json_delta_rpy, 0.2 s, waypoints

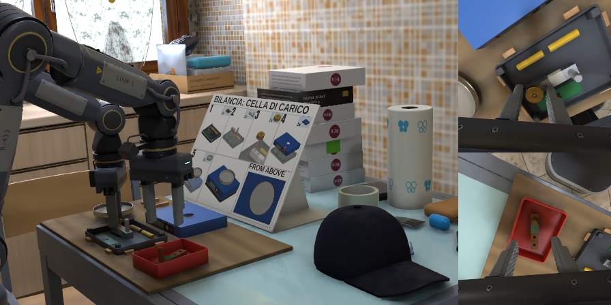R 423 -202 108, 0 0 -100, -48 88 0, 48. L 434 44 47, 0 0 -100, -59 -80 -1, 33. Base. Camera -140 -1242 465, 56 81 -20, 82 -58 -5

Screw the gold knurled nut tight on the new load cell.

{"right": {"position": {"x": 0.8, "y": 0.9, "z": -1.0}, "rotation": {"roll": 0.2, "pitch": 0.3, "yaw": -0.7}}, "left": {"position": {"x": 0.1, "y": 0.3, "z": -1.0}, "rotation": {"roll": 0.1, "pitch": 0.0, "yaw": 7.5}, "grip": 0.00}, "base": {"forward": 0.2, "left": -0.1, "turn_left": -0.1}}
